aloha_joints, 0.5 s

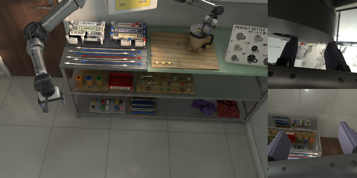R joints 33 62 -36 82 67 -87 8, 491 -539 365, 0 0 -100, 0 -100 0, 94. L joints -42 25 60 68 88 -98 53, -7 611 218, 41 -57 -71, 82 57 1, 53. Torso joints 693. Base. Camera 1278 -337 1456, -57 17 -80, 26 97 2
[-0.736, 0.442, 1.046, 1.193, 1.534, -1.719, 0.930, 0.56, 0.577, 1.087, -0.628, 1.427, 1.173, -1.521, 0.144, 1.00, 0.693, 0.000, 0.000, 0.000]

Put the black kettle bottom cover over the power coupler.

[-0.734, 0.442, 1.044, 1.188, 1.531, -1.716, 0.926, 0.73, 0.578, 1.087, -0.628, 1.427, 1.173, -1.521, 0.144, 1.00, 0.693, 0.000, 0.000, 0.000]
